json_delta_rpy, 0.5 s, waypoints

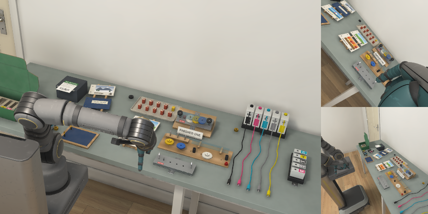R 63 -345 303, 0 -1 -100, 100 0 0, 61, tips 13 -11 103, 13 89 104, 5 37 63. Base. Camera -879 -590 1166, 81 18 -56, 26 -96 7

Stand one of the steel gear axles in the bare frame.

{"arm": {"position": {"x": 3.0, "y": -5.6, "z": -1.5}, "rotation": {"roll": 0.2, "pitch": 0.1, "yaw": 0.0}, "thumb": {"thumb_x": -0.1, "thumb_y": 0.3, "thumb_z": 0.1}, "index": {"index_x": 0.6, "index_y": 0.2, "index_z": 0.3}, "middle": {"middle_x": 0.0, "middle_y": 0.2, "middle_z": -0.2}}, "base": {"forward": 46.2, "left": -91.9, "turn_left": -3.7}}
